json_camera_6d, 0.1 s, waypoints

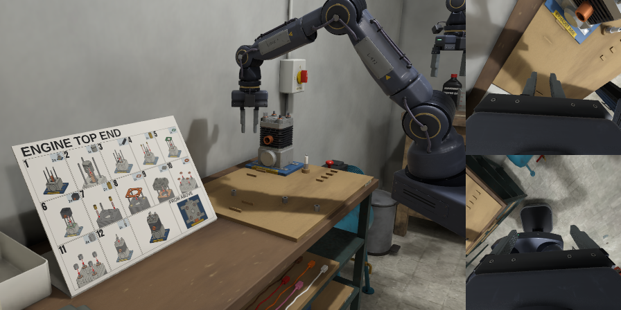R 725 -276 1309, 0 96 27, 96 -8 28, 110. L 52 -83 1240, 0 96 27, 100 1 -3, 26. Base. Camera 1298, 0 -96 -27
{"right": {"position": [0.725, -0.276, 1.309], "rotation": [-0.291, -0.257, 0.921, 0.957, -0.078, 0.281], "gripper": 0.110}, "left": {"position": [0.052, -0.083, 1.240], "rotation": [0.027, -0.271, 0.962, 1.000, 0.007, -0.026], "gripper": 0.026}, "base": [0.000, 0.000, 0.000]}

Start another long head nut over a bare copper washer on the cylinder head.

{"right": {"position": [0.725, -0.276, 1.309], "rotation": [-0.291, -0.259, 0.921, 0.957, -0.078, 0.281], "gripper": 0.110}, "left": {"position": [0.044, -0.057, 1.226], "rotation": [-0.184, -0.267, 0.946, 0.983, -0.050, 0.177], "gripper": 0.026}, "base": [0.000, 0.000, -0.001]}
